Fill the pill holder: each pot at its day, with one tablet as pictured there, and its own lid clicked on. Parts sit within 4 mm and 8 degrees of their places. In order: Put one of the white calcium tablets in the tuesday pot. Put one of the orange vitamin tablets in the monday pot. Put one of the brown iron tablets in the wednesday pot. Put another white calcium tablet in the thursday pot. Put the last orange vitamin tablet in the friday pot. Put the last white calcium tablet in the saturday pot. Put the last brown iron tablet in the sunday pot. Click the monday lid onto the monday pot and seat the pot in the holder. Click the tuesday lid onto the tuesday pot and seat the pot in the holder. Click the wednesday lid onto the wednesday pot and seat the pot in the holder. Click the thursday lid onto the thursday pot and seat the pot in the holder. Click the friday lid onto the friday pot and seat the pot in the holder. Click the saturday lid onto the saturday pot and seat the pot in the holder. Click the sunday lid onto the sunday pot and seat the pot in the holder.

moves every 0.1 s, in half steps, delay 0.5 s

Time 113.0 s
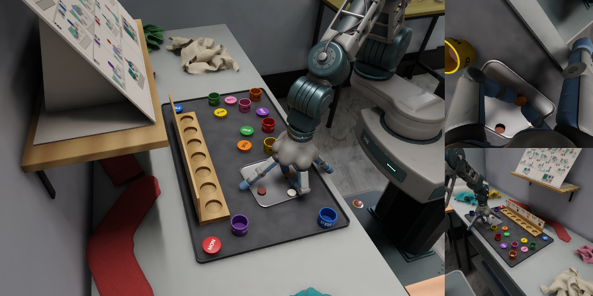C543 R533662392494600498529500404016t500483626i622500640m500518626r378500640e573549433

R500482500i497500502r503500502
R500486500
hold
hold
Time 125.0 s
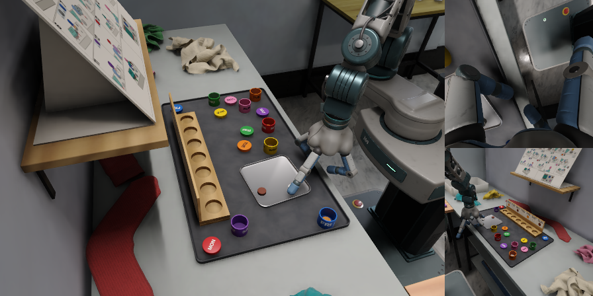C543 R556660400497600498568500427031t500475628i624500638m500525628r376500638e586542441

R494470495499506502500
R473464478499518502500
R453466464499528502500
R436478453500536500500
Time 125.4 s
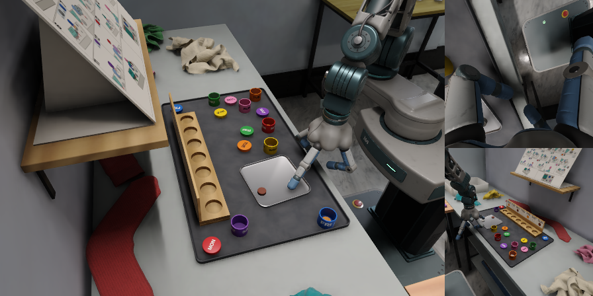C543 R556659403498600498568500427031t500475628i624500638m500525628r376500638e587541444

R432494449500538500500
R434514449499536502500
R442530456499534502500
R459536471499524502500
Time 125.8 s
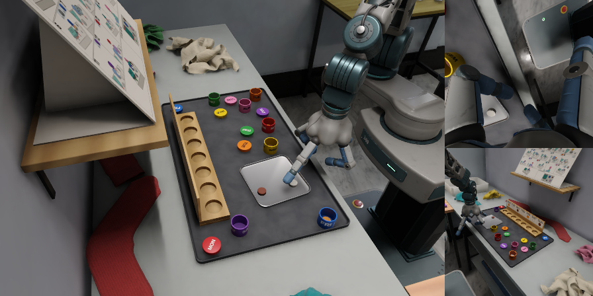C543 R552653400496600497561500421031t500475628i624500638m500525628r376500638e588540446

R478536485499514502500
R494526495
R498514499
R500504500
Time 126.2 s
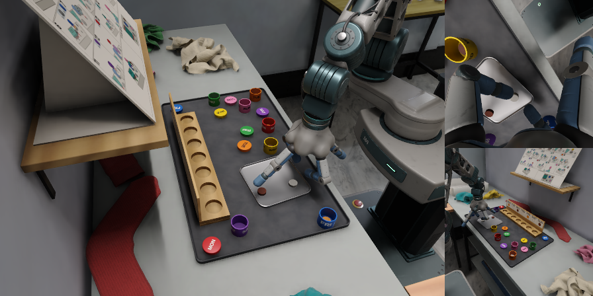C543 R539653390496600499538500407031t500475628i624500638m500525628r376500638e579544437

hold
hold
R501504498500508500500
R502508496500514500500
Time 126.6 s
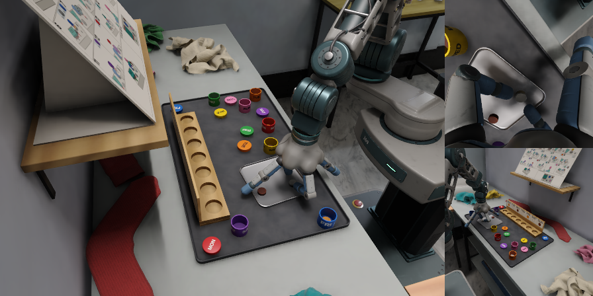C543 R534660387495600499529500404031t500475628i624500638m500525628r376500638e572548431

R502510496500512500500
R502510501
hold
R500504500
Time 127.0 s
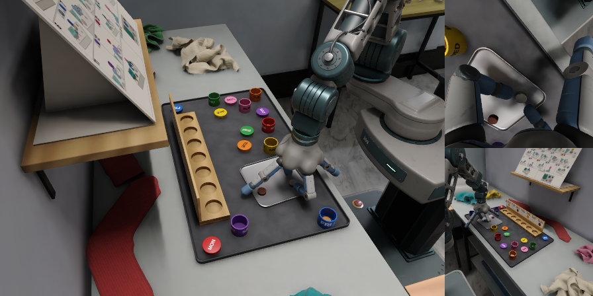C543 R534660387495600499528500404031t500475628i624500638m500525628r376500638e572548430

hold
hold
R500502500t500505501m500496501
hold
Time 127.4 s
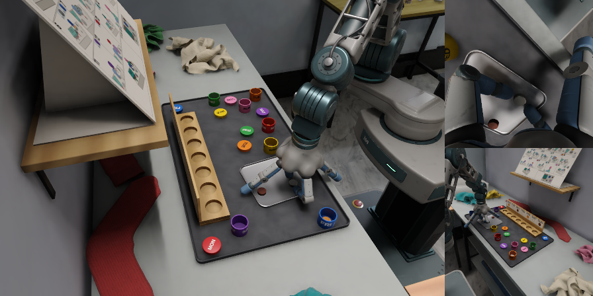C543 R535662386495600499521500402031t500475627i624500638m500525627r376500638e572549429

Rt500505500m500495500
Rt500505500m500495500
R500504500t500505500m500495500
Rt500505501m500496501
Rt500499500i499500501m500500499r501500501
Ri498500502m500500499r502500502
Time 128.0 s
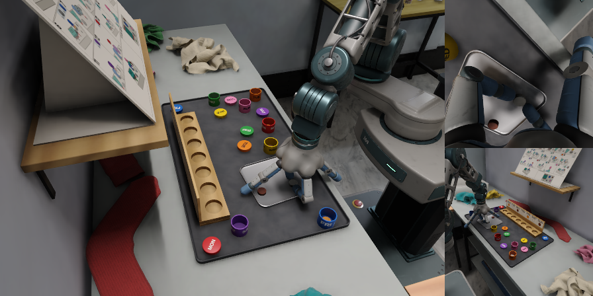C543 R535662386495600499522500402023t500480627i624500638m500521627r376500638e572549429

Ri497500502r503500503
Ri498500502
Ri498500502r503500502
R500500500i496500503r503500502
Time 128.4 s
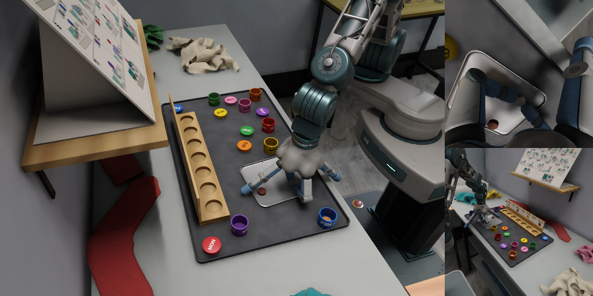C543 R535662386495600499522500402015t500484628i624500638m500518628r376500638e571549429

R500496500i498500502r503500503
R500492500r505500504
R499486502i498500502
R500484500i499500500
R500484500i501500499
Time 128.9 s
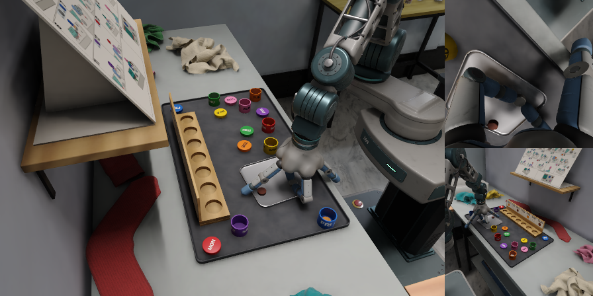C543 R535662386494600499522500402017t500483626i621500641m500518626r377500639e571549429

R500486500
hold
hold
hold
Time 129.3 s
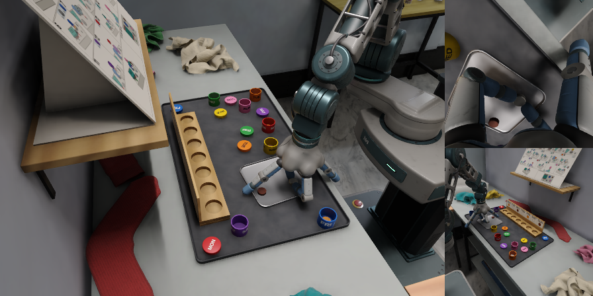C543 R535661386495600499522500402017t500482627i619500643m500518627r382500643e572548430

R498490499
R498478495
R492466480500498500500m500500501
R484460461
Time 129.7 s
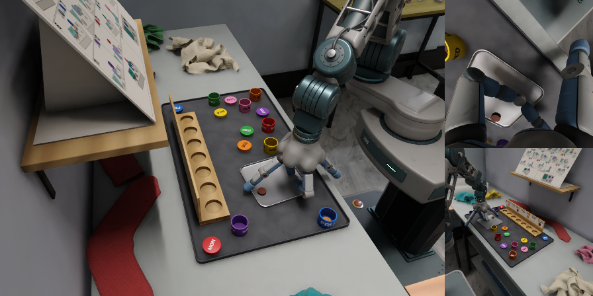C543 R535658387495600499522500402017t500482627i620500642m500518627r383500644e573547431

R470466438500496500500
R457476425500496500500t500501500
R443488421500496500500m500499499
R433494423500496500500
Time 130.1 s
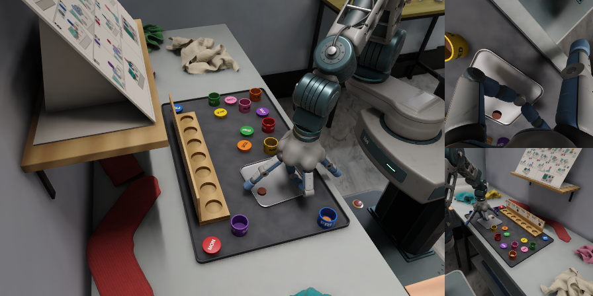C543 R534656386495600499522500402017t500482627i620500642m500518627r383500644e573546432

R423500431500496500500
R418506440500496500500e442544442
R417514452499496502500e446546451
R421520466
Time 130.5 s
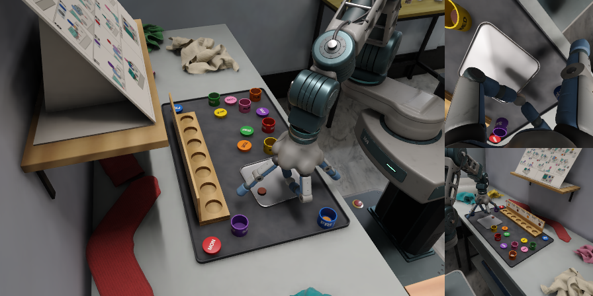C543 R529649375495600499524500403018t500482627i620500642m500519628r383500644e569547426

R442524478499498502500
R465524489
R484518497
R494510499
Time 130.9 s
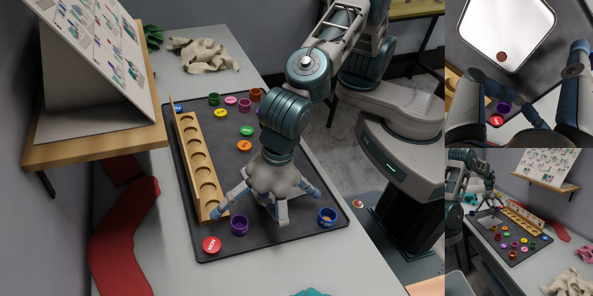C543 R513648360496600499527500404017t500483627i620500642m500519627r383500644e557555412

hold
hold
hold
hold
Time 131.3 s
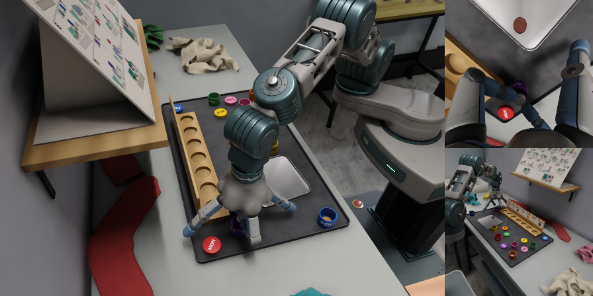C543 R500653354496600499529501404017t500483627i620500642m500519627r383500644e548563405

R500500500500498500500m500500501
Rt500498500m500502500
Rt500495500m500505500
Rt500492500i501500499m500507499r498500499
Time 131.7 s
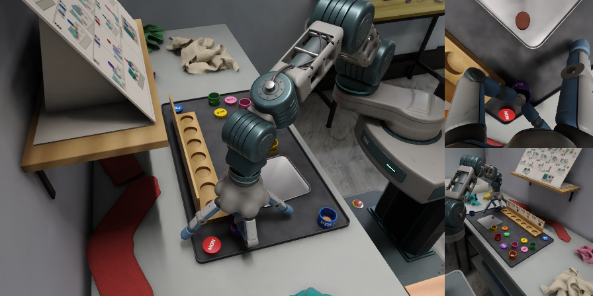C543 R500654354495600499529500404017t500483627i620500642m500519627r383500644e547563405

R502498501t500494500i503500498m500505500r496500497
R506488501t500497500i503500497m500502500r495500496
R517478502i503500497r496500496
R544472506500498500500r497500497
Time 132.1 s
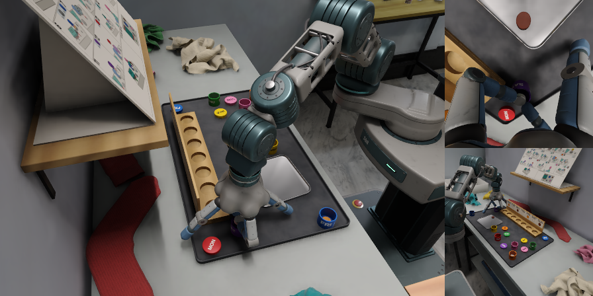C543 R500654354495600499529500404019t500482627i620500642m500520628r383500644e547563405

R568474516500496500500
R577482538500496500500
R573490560501496498500
R566494575499496497500
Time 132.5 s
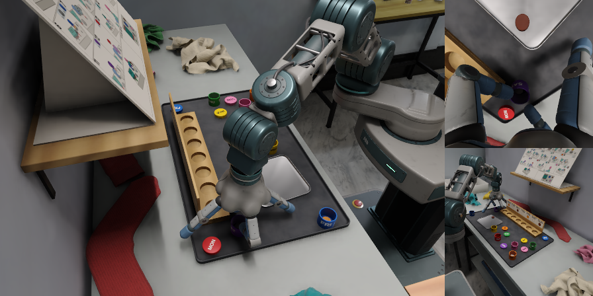C543 R501653354495600499529500404031t500475627i622500640m500525627r379500641e548563405

R560498581499496497500
R559502585502496496500e550476567
R558506582502496496500
R559512571501496498500
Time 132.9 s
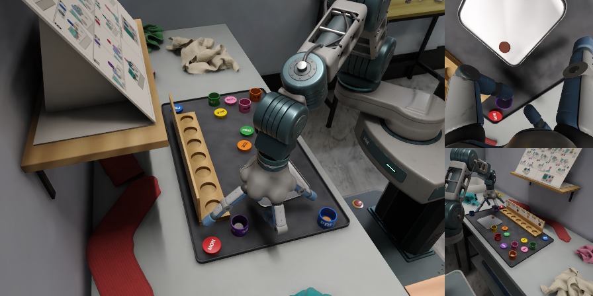C543 R514648360495600499532500405031t500475627i624500639m500525627r376500638e557555411

R555518561501496498500
R541524543
R526524524
R511518510
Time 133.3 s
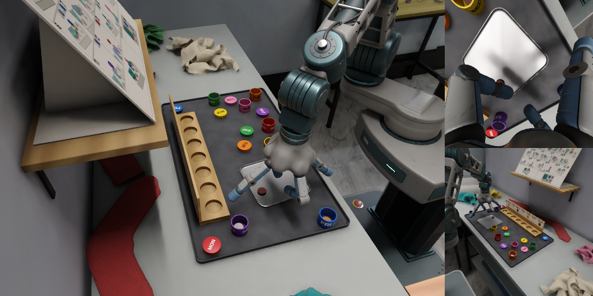C543 R527648377496600498534500406031t500475627i624500639m500525627r376500638e567548426

R503510504
R500504500
hold
hold
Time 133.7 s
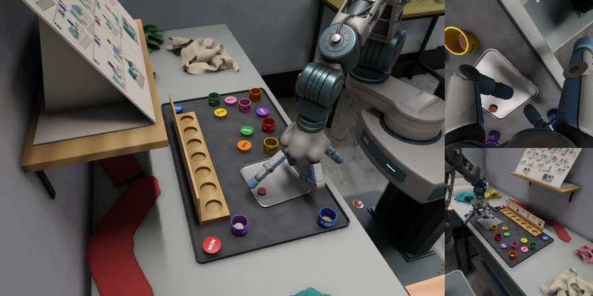C543 R537652388496600498537500407031t500475627i624500639m500525627r376500638e576545435

hold
R500512500
R500524500
R500526500
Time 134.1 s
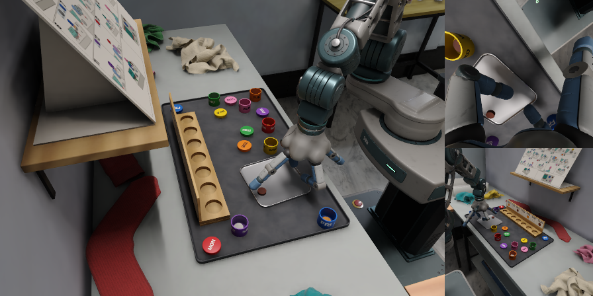C543 R538654389497600498537500407031t500475627i624500639m500525627r376500638e576545435

R499518502500498500500
R504510504500496500500
R509504509500494500500
R516500517500492500500
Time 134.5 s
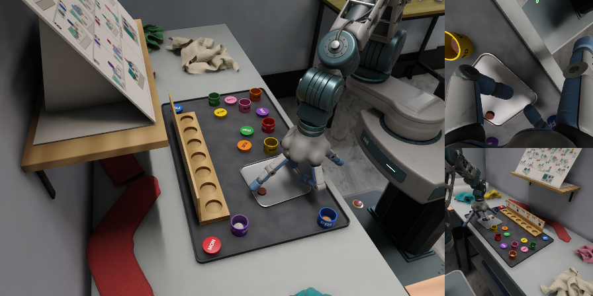C543 R538656389497600499537500407031t500475627i624500639m500525627r376500638e575545434

R523500527500488500500
R526500528500486500500
R528500529500484500500
R526500528500484500500
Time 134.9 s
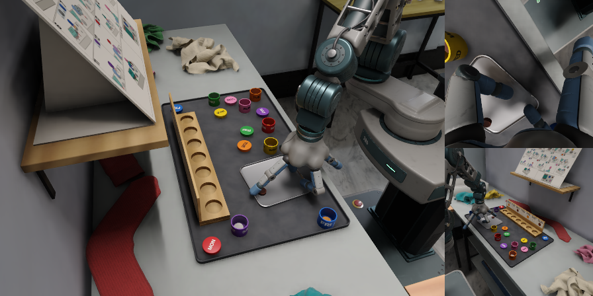C543 R539660390497600499538500408031t500475627i624500639m500525627r376500638e574546433

R524500528500486500500
R515500519501492498500
R505500507501496498500
hold
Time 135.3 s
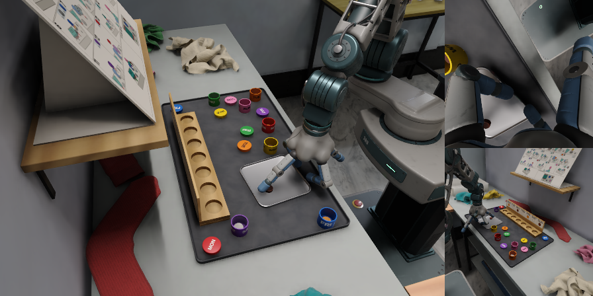C543 R543660395497600498546500411031t500475627i624500639m500525627r376500638e577545436

hold
R504500504500498500500
R508500511500494500500
R513500520500490500500
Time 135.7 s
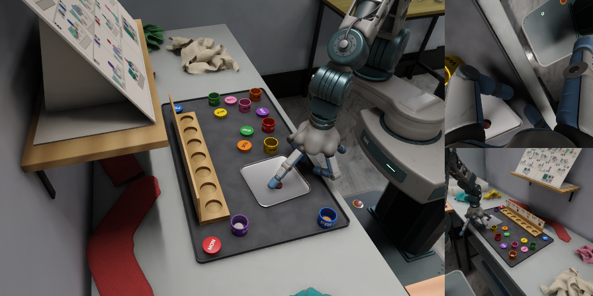C543 R548660400497600498554500416031t500475627i624500639m500525627r376500638e581543440

R519500525500488500500
R521500526500488500500
R519500525500488500500
R514500518500490500500
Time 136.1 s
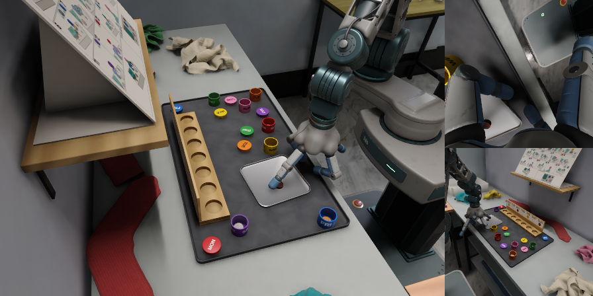C543 R548660400497600498555500417031t500475627i624500639m500525627r376500638e581543440

R508500511500494500500
R504498504
R501494503
R498482499
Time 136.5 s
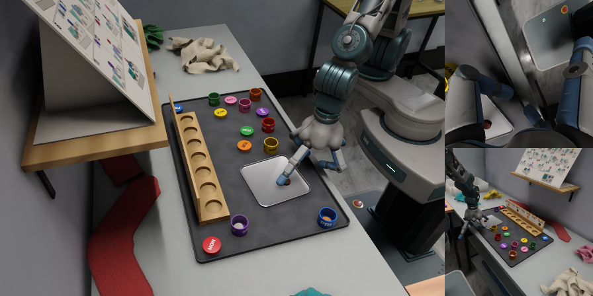C543 R552660405497600498562500422031t500475627i624500639m500525627r376500638e584541444

R492472494499504502500
R476466477499516502500
R457466461499528502500e489506486
R443480448500534500500e471514468
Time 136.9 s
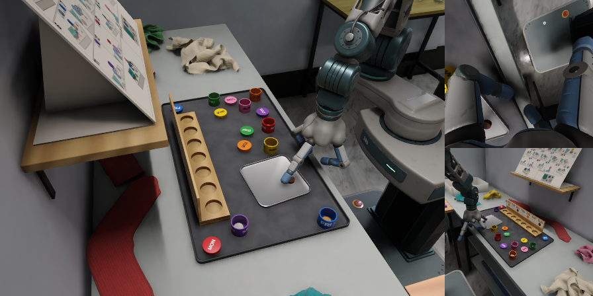C543 R553659407497600497565500424031t500475627i624500639m500525627r376500638e586540446

R439494443500536500500
R439514443500534500500
R446530451499532502500
R467536468499522502500
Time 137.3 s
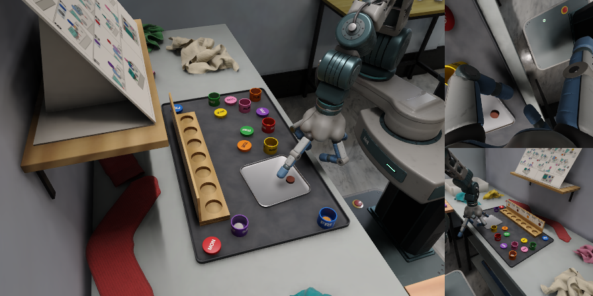C543 R550653404496600497559500419031t500475627i624500639m500525627r376500638e587539447

R483534485499512502500
R494522495
R498512499
hold
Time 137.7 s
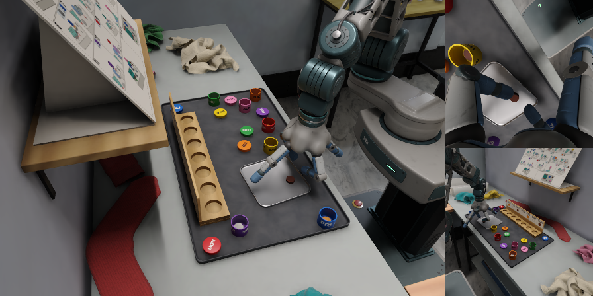C543 R537654393496600499537500407031t500475627i624500639m500525627r376500638e578543439

hold
hold
R500504500
R497508501
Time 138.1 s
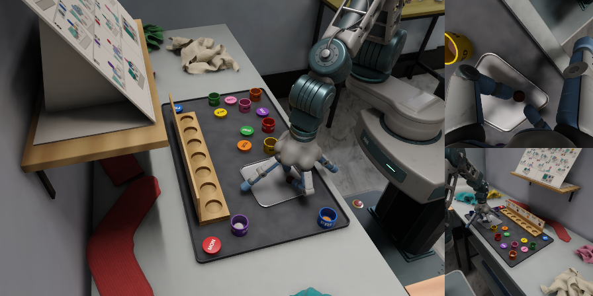C543 R534660389495600499529500404031t500475627i624500639m500525627r376500638e572547432

R497510501
R500508500
R500506500
R500504500
R500504500
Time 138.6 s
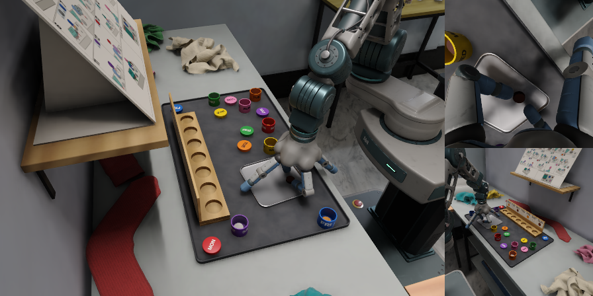C543 R534660389495600499529500404031t500475627i624500639m500525627r376500638e572547432

hold
Rm500501501
Rt500500501
hold
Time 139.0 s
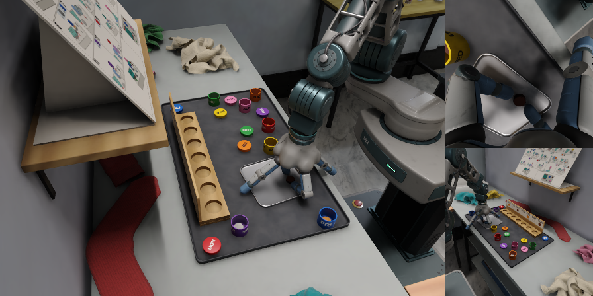C543 R534662390495600499529500404031t500475627i624500639m500525627r376500638e571548431

R500502500t500504501m500496501
hold
Rt500504501m500496501
Rt500505500m500495500
Rt500505500m500495500
R500504500t500505500m500495500
Rt500499500m500500499
Rt500499500i499500501r503500503
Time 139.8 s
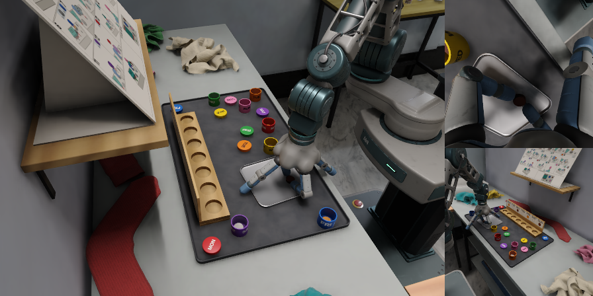C543 R533662389495600498529500404023t500479627i624500639m500521627r376500638e571548431

Ri498500502r504500503
Ri497500502m500500501r505500504
Ri498500502r505500504
Ri498500502r503500503
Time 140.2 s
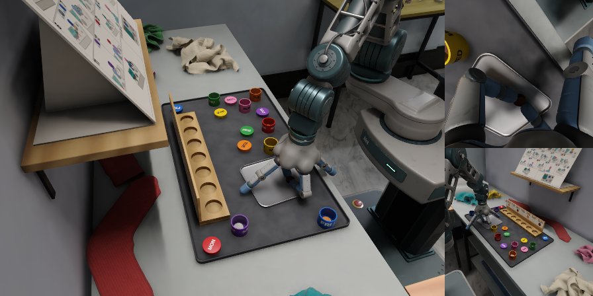C543 R533662389495600498529500404015t500484627i624500639m500518627r376500638e571548431

R501500503i496500503
R501494503i498500502r504500503
R500490500m500499500r505500504
R500486500i497500502m500499499
R500484500i499500500
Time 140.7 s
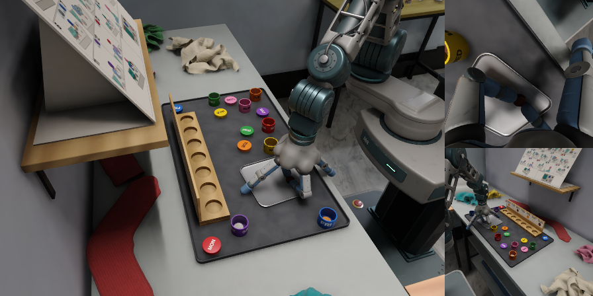C543 R533662389495600498529500404017t500483627i622500640m500518627r378500640e571548431

R500484500m500499499
R500490500i499500501
hold
hold
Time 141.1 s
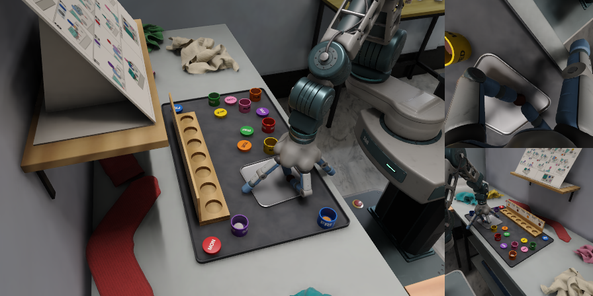C543 R534661390495600499529500404017t500482627i620500642m500519628r382500643e572548431

R500488500
R497472501500502500500
R487454509500510500500
R472442520500520500500
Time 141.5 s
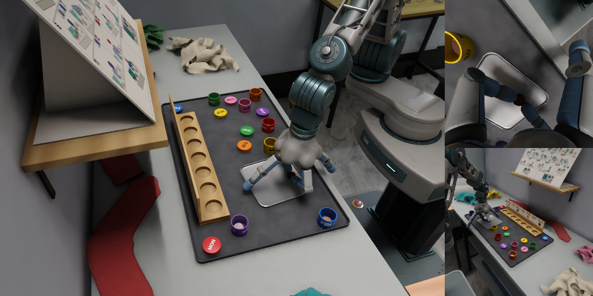C543 R534658390495600499529500404017t500482627i618500643m500518627r383500644e573547433

R453448546500526500500
R436462571500530500500
R433480587501532498500e493504537
R439492592500534500500e490510533
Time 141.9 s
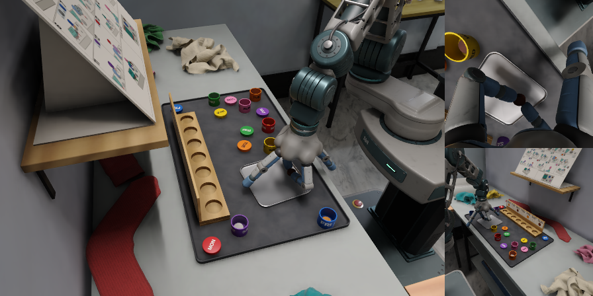C543 R533654390495600499528500404017t500482627i617500644m500518627r383500644e574546434

R450500598500534500500
R459500602500534500500
R467500604502532501500
R475500606502532501500
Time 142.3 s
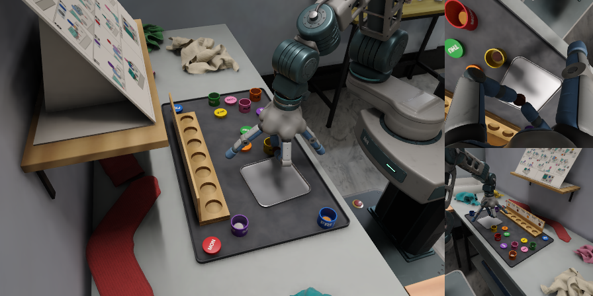C543 R522644401495600499508500400017t500482627i617500644m500518627r383500644e574543441

R483500607502532501500
R489500608500534500500
R493500610500534500500
R495504609502532501500
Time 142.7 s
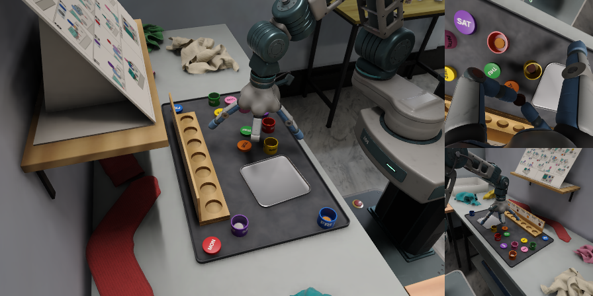C543 R512644422495600500483500401017t500482627i617500644m500518627r383500644e572544448

R499520602502530501500e506514537
R501534588500528500500
R500542554500522500500
R497542519502514501500
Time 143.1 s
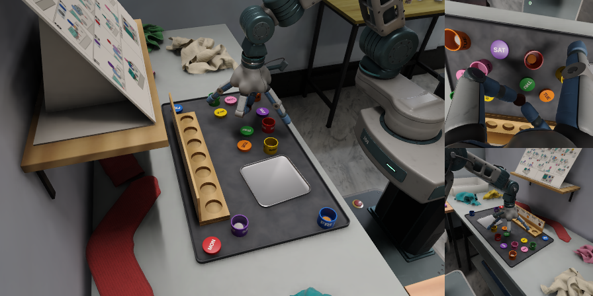C543 R508644445496600502460500408017t500482627i617500644m500518627r383500644e573544457

R499530502
R500516500
hold
R501502498
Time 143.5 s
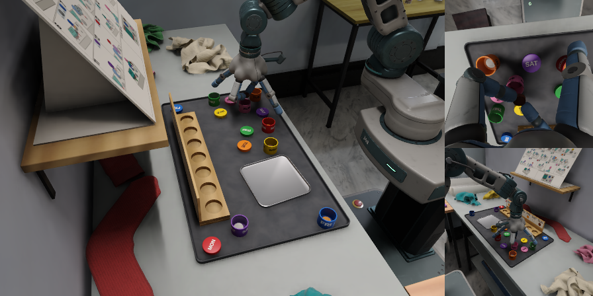C543 R508649466496600502441500419017t500482627i617500644m500518627r383500644e573547465

hold
hold
hold
hold
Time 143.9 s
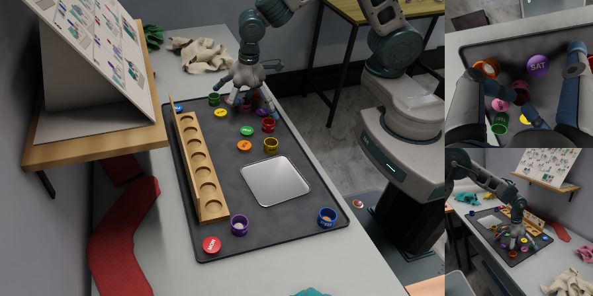C543 R508655467496600503438500422017t500482627i617500644m500518627r383500644e570549465

R500498500500498500500m500500499
Rt500498500m500502500
Rt500495500m500505500
Rt500493500i502500498m500507500r498500498
R500498500i504500496m500505500r496500496
R500486500498500499500i505500495r494500496
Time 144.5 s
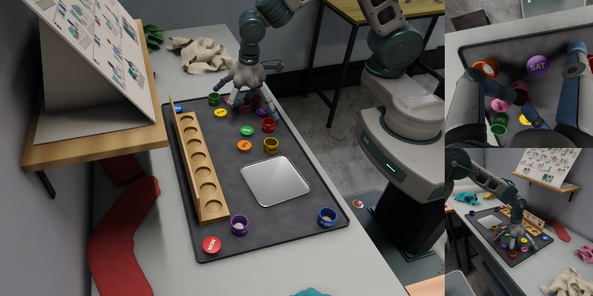C543 R508655466496600504438500421017t500482627i617500644m500518627r383500644e570549465

R501468498498498499500i505500496
R499448493497492496500r497500498
R495434482496484494500i502500498r498500498
R492438462496476494500r499500499
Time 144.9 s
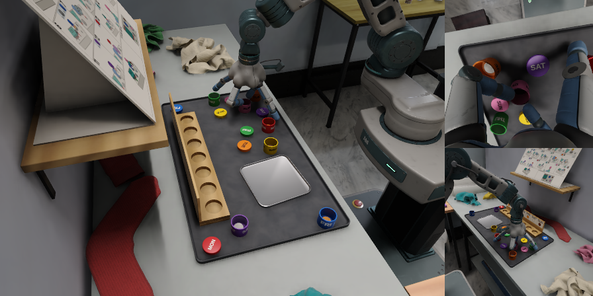C543 R508654466496600503439500421028t500477627i618500643m500524627r382500643e570549465

R491450451497472496500
R494472463499482497500
hold
hold
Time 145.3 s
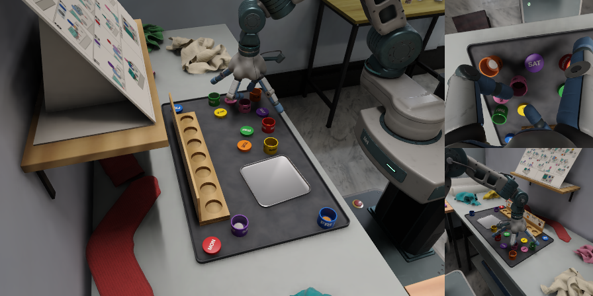C543 R508646465498600502442500419031t500475627i623500639m500525627r377500639e572547465

hold
R500500500
Rt500498504i500500501m500502504
Rt500485519m500515519
